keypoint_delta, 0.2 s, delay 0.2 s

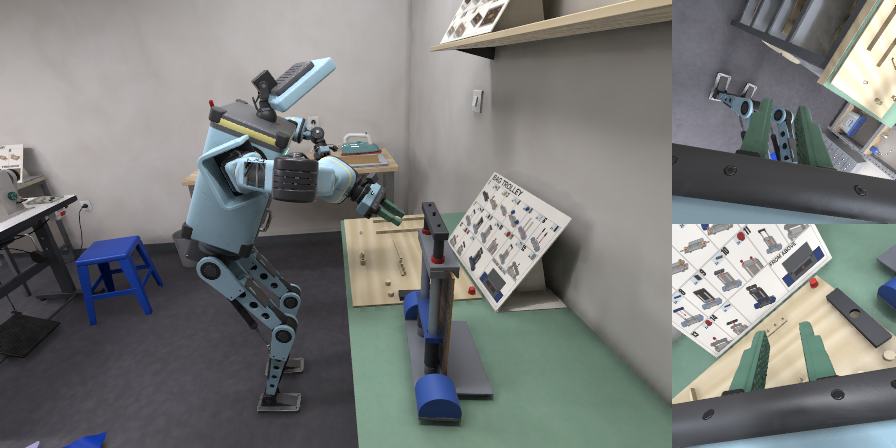R 161 414 956, 80 56 -21, -40 23 -89, 31. L -72 469 1704, 21 81 -54, 30 -58 -75, 23. Base. Camera 1403, -3 40 91, 100 7 0

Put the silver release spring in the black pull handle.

R499534597478531511477529511 L500500500500500500500500500 B500500500
